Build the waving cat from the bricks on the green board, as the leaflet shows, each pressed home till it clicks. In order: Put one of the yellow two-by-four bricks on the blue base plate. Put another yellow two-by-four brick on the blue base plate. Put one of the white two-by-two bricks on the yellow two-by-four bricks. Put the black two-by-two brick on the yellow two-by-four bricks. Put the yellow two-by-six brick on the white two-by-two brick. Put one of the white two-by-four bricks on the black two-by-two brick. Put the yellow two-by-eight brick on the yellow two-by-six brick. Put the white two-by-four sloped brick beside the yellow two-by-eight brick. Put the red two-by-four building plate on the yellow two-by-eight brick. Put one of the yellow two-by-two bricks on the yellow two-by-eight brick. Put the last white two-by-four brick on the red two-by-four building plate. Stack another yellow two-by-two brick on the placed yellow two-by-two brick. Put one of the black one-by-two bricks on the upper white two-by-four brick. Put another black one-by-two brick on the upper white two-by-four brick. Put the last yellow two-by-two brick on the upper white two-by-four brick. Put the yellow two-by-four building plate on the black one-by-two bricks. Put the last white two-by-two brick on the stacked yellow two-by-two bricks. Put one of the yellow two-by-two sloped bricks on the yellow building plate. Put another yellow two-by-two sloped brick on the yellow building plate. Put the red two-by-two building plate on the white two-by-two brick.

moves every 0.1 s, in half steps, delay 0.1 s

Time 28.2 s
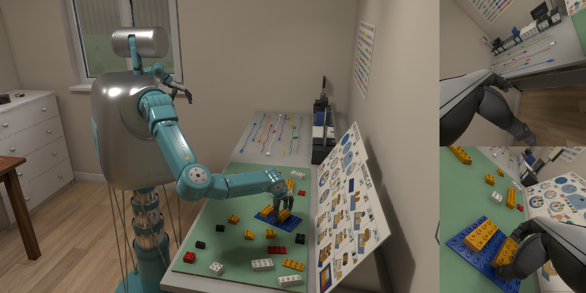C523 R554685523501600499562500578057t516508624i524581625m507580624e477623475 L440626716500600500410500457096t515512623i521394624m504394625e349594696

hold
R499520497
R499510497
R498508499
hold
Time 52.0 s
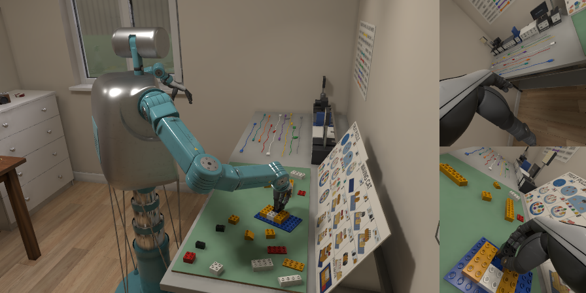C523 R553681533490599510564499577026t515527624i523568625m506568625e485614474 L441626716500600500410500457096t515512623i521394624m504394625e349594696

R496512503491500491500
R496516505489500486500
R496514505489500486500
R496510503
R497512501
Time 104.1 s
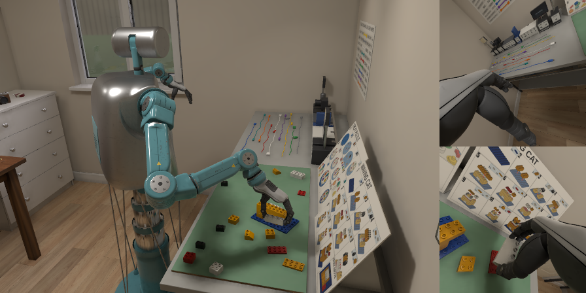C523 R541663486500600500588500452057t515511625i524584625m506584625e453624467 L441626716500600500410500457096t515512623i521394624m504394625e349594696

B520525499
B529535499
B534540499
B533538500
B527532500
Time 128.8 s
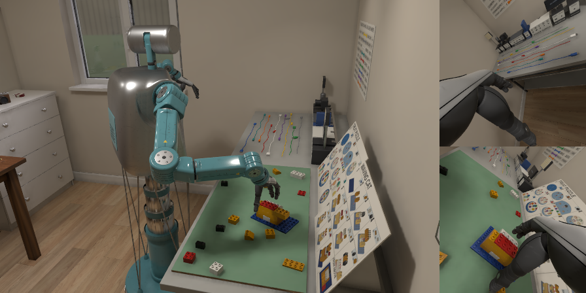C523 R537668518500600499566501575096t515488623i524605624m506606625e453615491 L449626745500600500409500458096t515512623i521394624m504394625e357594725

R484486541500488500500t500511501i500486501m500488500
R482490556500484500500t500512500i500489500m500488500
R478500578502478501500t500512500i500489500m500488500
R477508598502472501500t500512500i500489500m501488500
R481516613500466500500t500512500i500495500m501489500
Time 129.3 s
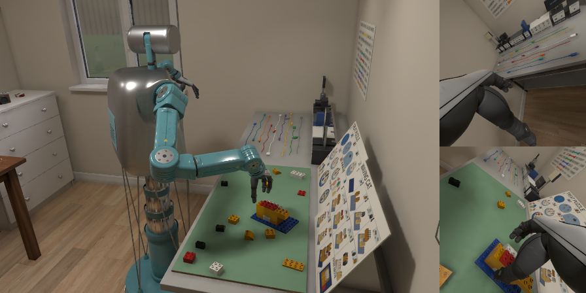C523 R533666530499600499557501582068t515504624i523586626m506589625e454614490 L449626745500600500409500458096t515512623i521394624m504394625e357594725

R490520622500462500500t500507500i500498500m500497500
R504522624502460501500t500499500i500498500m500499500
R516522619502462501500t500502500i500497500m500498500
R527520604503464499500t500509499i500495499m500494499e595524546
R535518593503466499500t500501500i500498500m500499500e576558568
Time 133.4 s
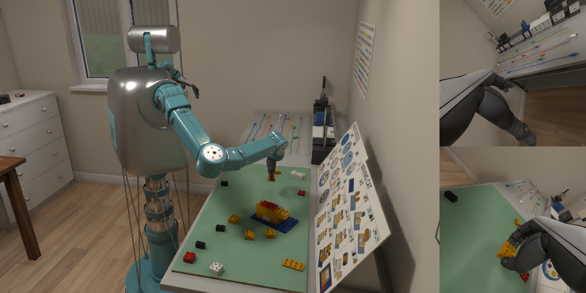C523 R550666564500600500519500598025t515527624i523568625m507568625e490618503 L449626745500600500409500458096t515512623i521394624m504394625e357594725

R508470384500534500500e445464453
R509480382500536500500e444486468
R509488382497536501500
R509498382497536501500
R508508393498532499500
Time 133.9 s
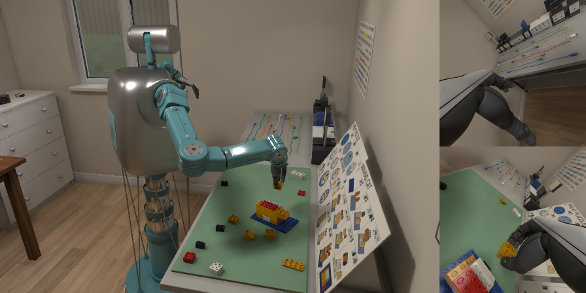C523 R552659533500600500549500587025t515527624i523568625m507568625e476610492 L449626745500600500409500458096t515512623i521394624m504394625e357594725

R504516409500528500500
R504520433499520502500
R502520454497514501500
R503520470498510499500
R502524479
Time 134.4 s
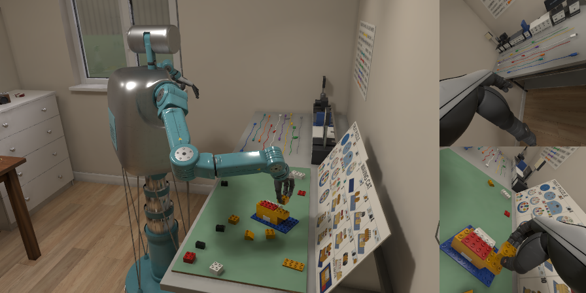C523 R553663515500600500565500576025t515527624i523568625m507568625e469613492 L449626745500600500409500458096t515512623i521394624m504394625e357594725

R502528487500504500500
R501528494
R500520500
hold
R500500500
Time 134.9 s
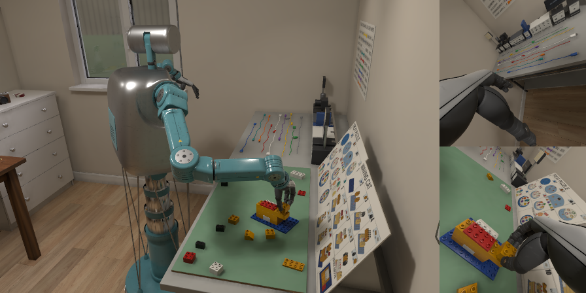C523 R553669512500600500567500574025t515527624i523568625m507568625e469616493 L449626745500600500409500458096t515512623i521394624m504394625e357594725

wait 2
R500502500
R499504497501500498500
R499506497
R500506500
R499506502
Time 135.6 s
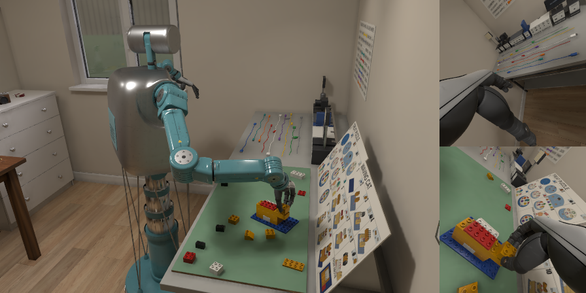C523 R553670512501600501567499574025t515527624i523568625m507568625e469616493 L449626745500600500409500458096t515512623i521394624m504394625e357594725

R500508500
R500510500
R500514500
R500516500
R498520499
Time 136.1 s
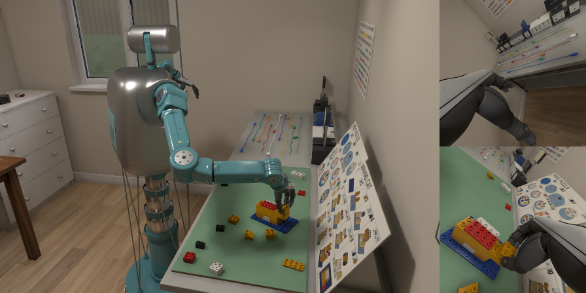C523 R553671512501600501567499574025t515527624i523567625m507568625e469617493 L449626745500600500409500458096t515512623i521394624m504394625e357594725

R498518499
hold
R498510499
R498504499
hold
R500504500
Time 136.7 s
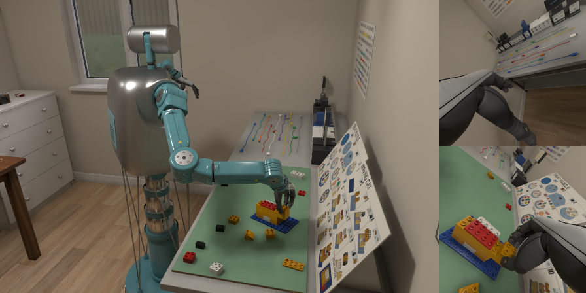C523 R553672512501600501567499574025t515527624i523567625m507567624e469617494 L449626745500600500409500458096t515512623i521394624m504394625e357594725

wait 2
R498502499t502520494i499490497m499491497
R498500499t501507498i500497499m500497499
Rt500499500i500501500m500501500
Rt500499500i500501500
R500500500t500498500i500501500m500501500
R500496500t500498500i500502500m500502500
R500482500t500494500i500505500m500505500
R499468502i500505500m500505500
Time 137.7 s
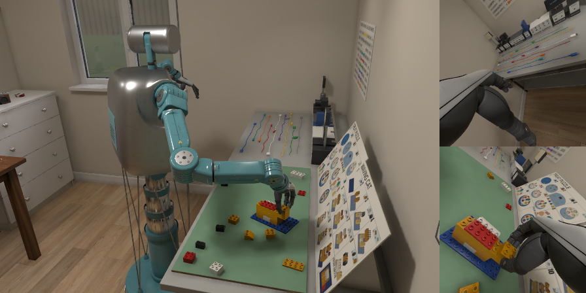C523 R553671512501600501567499574032t515524624i523571625m507571625e469616493 L449626745500600500409500458096t515512623i521394624m504394625e357594725

R503464508i500503500m500503500e501480489
R507472517t500497500i500502500m500502500
R517486542t500497500i500503500m500503500
R524500569
R534508594
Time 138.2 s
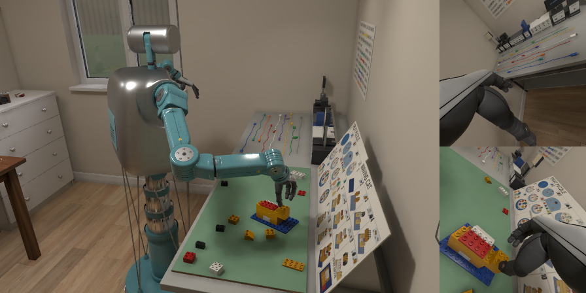C523 R555665516501600501567499574043t515518624i523576625m507576625e470613492 L449626745500600500409500458096t515512623i521394624m504394625e357594725

R538514610
R542518616500502500500
R541520618
R542520618
R542520618
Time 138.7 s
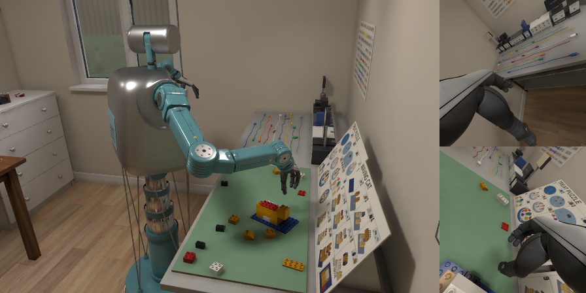C523 R564668544500600500567500574046t515517624i524577625m507578625e484614498 L449626745500600500409500458096t515512623i521394624m504394625e357594725

R542520620
R542520620
R541518618500500500500
R541518618
R541520618
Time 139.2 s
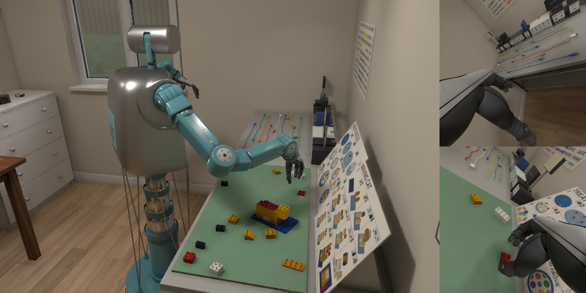C523 R575673574500600500567500574046t515517624i524577625m507578625e499626519 L449626745500600500409500458096t515512623i521394624m504394625e357594725

R541520618
R538518610
R533516596
R525512572
R517508548
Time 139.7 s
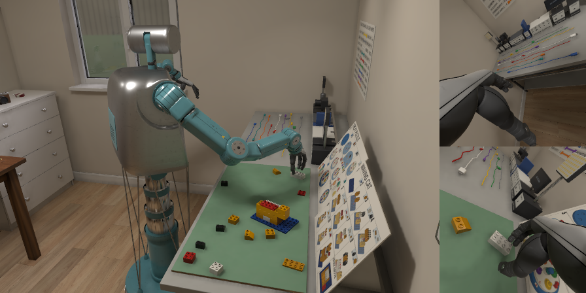C523 R585678603499600500567501574046t515517624i524577625m507578625e510628546 L449626745500600500409500458096t515512623i521394624m504394625e357594725

R509504522
hold
R500500500
hold
hold
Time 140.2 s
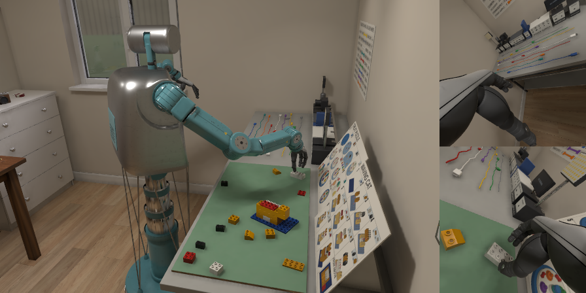C523 R588679610500600500567500574046t515517624i524577625m507578625e512626553 L449626745500600500409500458096t515512623i521394624m504394625e357594725

R501516498
R501532498
R501538498
R501532498t500503500i500498500m500498500
R500520500t500505500i500495500m500495500
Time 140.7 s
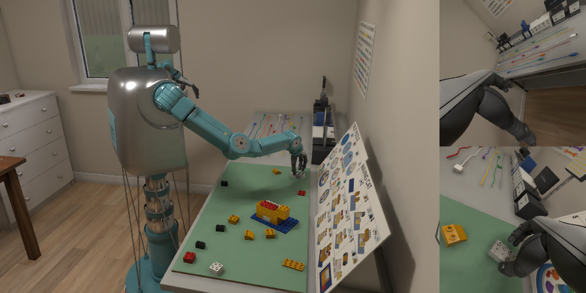C523 R588684610500600500567500574046t515517624i524577625m507578625e512627555 L449626745500600500409500458096t515512623i521394624m504394625e357594725

R500510500t500505500
Rt500504500i500496500m500496500
R500500500t500503500i500496500m500496500
Rt500503500i500496500m500496500
Rt500503500i500496500m500496500
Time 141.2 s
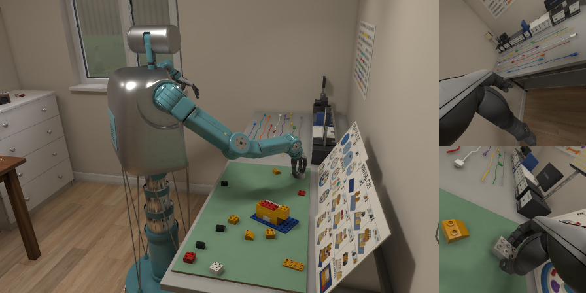C523 R588687609500600500567500574034t515522624i523572625m507572625e512627556 L449626745500600500409500458096t515512623i521394624m504394625e357594725

Rt500503500i500496500m500496500
R500498500t500499500i500496500m500495500
R500484500t500504499i500498499m499498499
R498470499t501516496i499494498m499495497
R495462497t502527492i499491497m499491496
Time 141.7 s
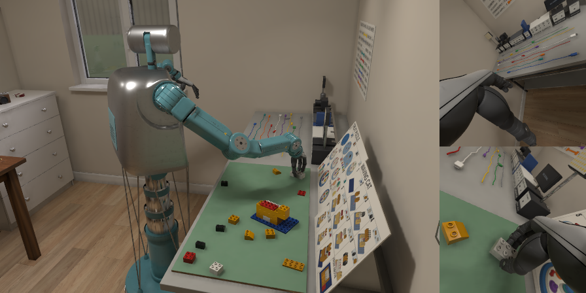C523 R588685610500600500567500574028t515523624i524567625m506567625e512627555 L449626745500600500409500458096t515512623i521394624m504394625e357594725

R490462493t503527492i499489497m500489496
R470458483i499487497m500488496
R449454473
R427450462
R417448455499498502500i498487496
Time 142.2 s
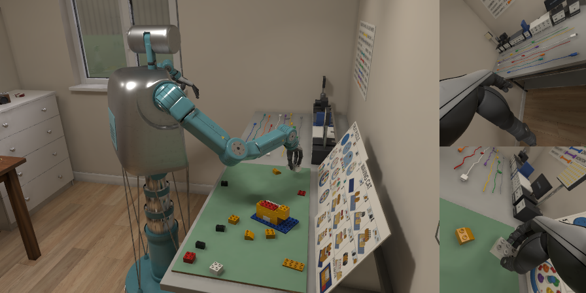C523 R580674605500600500568500574026t515526624i524567625m507567625e509629545 L449626745500600500409500458096t515512623i521394624m504394625e357594725

R417450455
R426456460
R443468470
R463478480
R482490491
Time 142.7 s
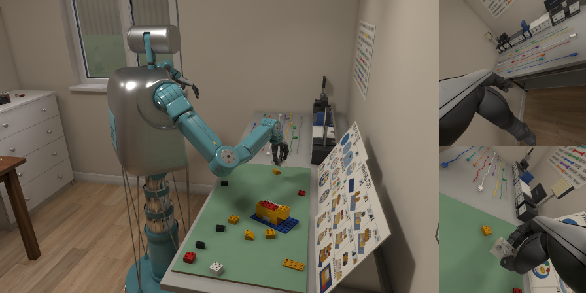C523 R562663596500600500567500574026t515526624i524567625m507567625e500629525 L449626745500600500409500458096t515512623i521394624m504394625e357594725

R495496497
hold
hold
B498498500
B493492500
B486482500
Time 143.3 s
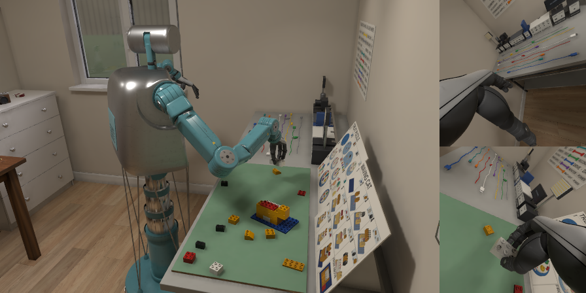C523 R560662595499600499567501574026t515526624i524567625m507567625e499629523 L449626745500600500409500458096t515512623i521394624m504394625e356594725

B478473500
B471465501
B466459501
B462454501
B459451501
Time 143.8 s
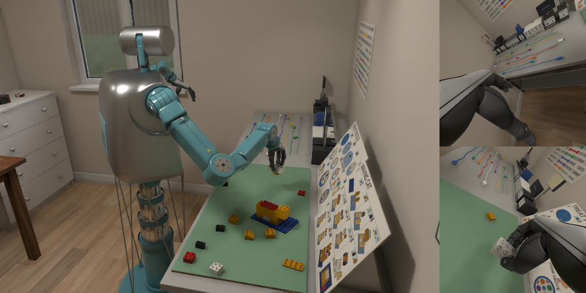C523 R555662576499600499567501574026t515526624i524567625m507567625e494629504 L444626726500600500410500457096t515512623i521394624m504394625e351594705

B458450501
B459451500
B462454500
B465458501
B470463501
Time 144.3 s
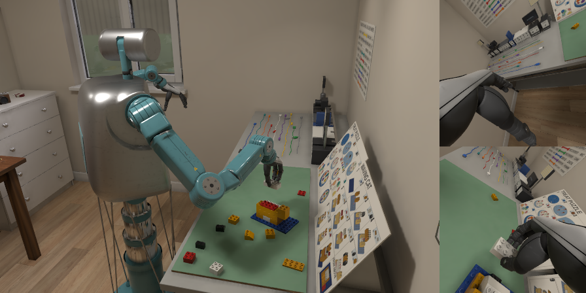C523 R547662542500600500567501575026t515526624i524567625m507567625e486629471 L434626692500600500410500457096t515512623i521394624m504394625e342594672

B475470500
B482479500
B490488500
hold
hold
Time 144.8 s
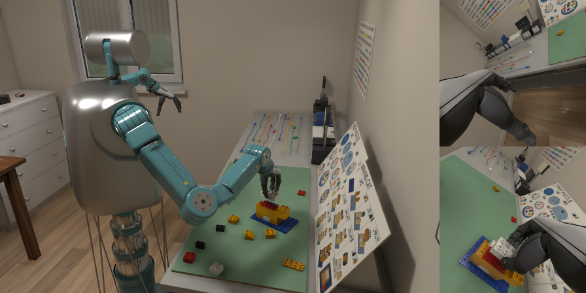C523 R542662524500600500566500575026t515526624i524567625m507567625e481629452 L429625673500600500410500457096t515512623i521394624m504394625e338594653

hold
hold
hold
hold
hold
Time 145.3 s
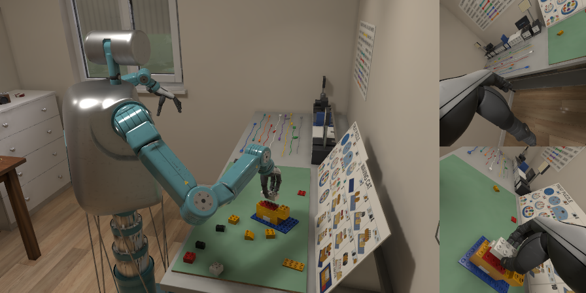C523 R542662524500600500567501575026t515526624i524567625m507567625e481629453 L430626674500600500410500457096t515512623i521394624m504394625e338594654

R497510496
R496520494
R495526491
R496524494501500498500
R499516497
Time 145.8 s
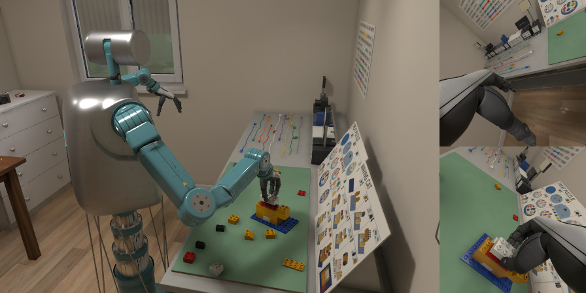C523 R541666523500600500566500575026t515526624i524567625m507567625e480630452 L430626674500600500410500457096t515512623i521394624m504394625e338594654

hold
R500500500
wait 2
R500502500501502503500t504526491
R502502501500504504500
R501504503
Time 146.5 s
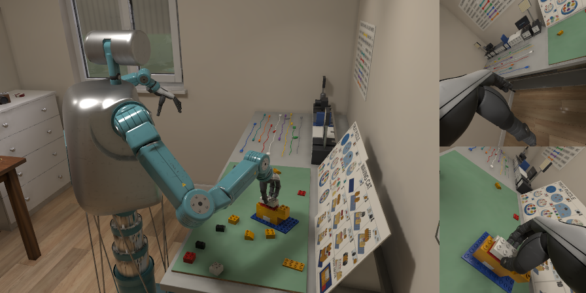C523 R541668523500600500567500574026t515526624i524567625m507567625e479630451 L430626674500600500410500457096t515512623i521394624m504394625e338594654

R501506503
R500506500
R500506500
R500510500
R500514500
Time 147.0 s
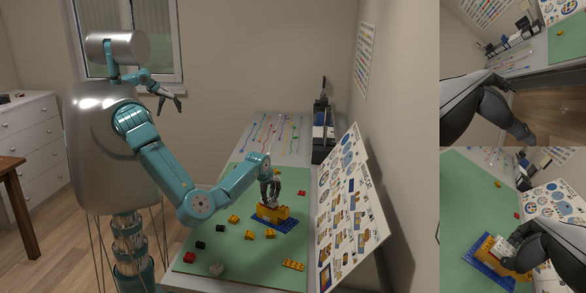C523 R542669523498600500568501574025t516526624i524567625m507567625e479631452 L430626674500600500410500457096t515512623i521394624m504394625e338594654

R498522499
R498528499
R498530499
R498526499t502526491
R498512499
